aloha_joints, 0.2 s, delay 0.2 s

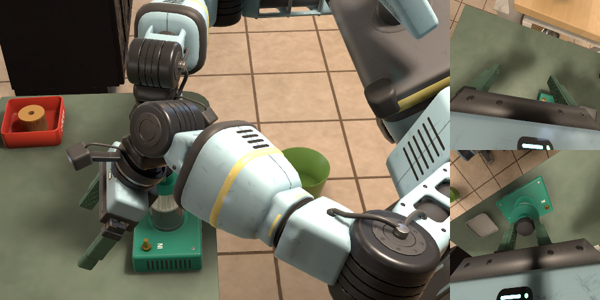R joints 127 -4 -82 68 -87 100 -89, 520 78 982, 0 0 -100, 32 95 0, 35. L joints -34 131 78 101 -101 73 55, 627 272 1054, 57 2 -82, 3 -100 0, 100. Torso joints 363. Base. Camera 505 933 1786, -8 -74 -67, -99 11 0
[-0.599, 2.281, 1.365, 1.756, -1.756, 1.281, 0.955, 0.91, 2.215, -0.063, -1.427, 1.188, -1.518, 1.741, -1.556, 0.32, 0.363, 0.000, 0.000, 0.000]

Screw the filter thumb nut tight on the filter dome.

[-0.600, 2.281, 1.365, 1.756, -1.756, 1.281, 0.955, 0.91, 2.239, -0.053, -1.467, 1.199, -1.480, 1.702, -0.658, 0.25, 0.363, 0.000, 0.000, 0.000]
